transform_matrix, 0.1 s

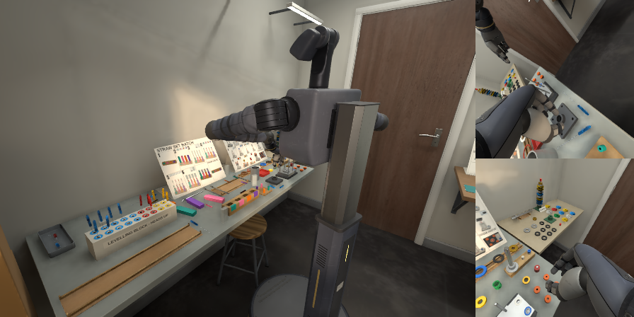R 458 -482 223, 37 21 -90, 50 -87 0, 5, tips 15 32 125, 15 61 125, 7 43 74, -10 40 66, -21 39 59. L 368 -144 144, 17 -1 -99, 5 100 0, 6, tips 15 -32 125, 16 -62 126, 6 -44 74, -10 -40 66, -22 -39 60. Base. Camera -482 758 603, 77 -55 -32, -58 -81 1
right matrix: 0.783 0.500 0.370 0.458 0.453 -0.866 0.212 -0.482 0.427 0.001 -0.904 0.223; gripper: 0.005; thumb: 0.015 0.032 0.125; index: 0.015 0.061 0.125; middle: 0.007 0.043 0.074; ring: -0.010 0.040 0.066; little: -0.021 0.039 0.059
left matrix: -0.984 0.054 0.167 0.368 0.054 0.999 -0.007 -0.144 -0.167 0.002 -0.986 0.144; gripper: 0.006; thumb: 0.015 -0.032 0.125; index: 0.016 -0.062 0.126; middle: 0.006 -0.044 0.074; ring: -0.010 -0.040 0.066; little: -0.022 -0.039 0.060
base: 0.000 0.000 0.000

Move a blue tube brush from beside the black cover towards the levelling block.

right matrix: 0.783 0.500 0.370 0.459 0.453 -0.866 0.212 -0.482 0.426 0.001 -0.905 0.224; gripper: 0.006; index: 0.015 0.062 0.125; ring: -0.010 0.040 0.065; little: -0.021 0.039 0.060
left matrix: -0.991 0.058 0.122 0.371 0.058 0.998 -0.005 -0.137 -0.123 0.002 -0.992 0.116; gripper: 0.005; thumb: 0.015 -0.033 0.125; index: 0.016 -0.061 0.126; little: -0.021 -0.039 0.059
